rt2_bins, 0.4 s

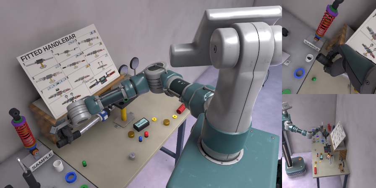R 654 -120 168, 1 6 -100, 98 -18 0, 23, tips 15 28 124, 23 66 125, 7 66 125, -10 42 56, -22 42 51. Base. Camera 45 302 924, 38 -68 -62, -89 -46 -3

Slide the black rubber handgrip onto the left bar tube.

0 127 124 117 85 136 128 231 128 128 128 128 128 128 128 128 128 128 128 128 128 128 128 128 128 128
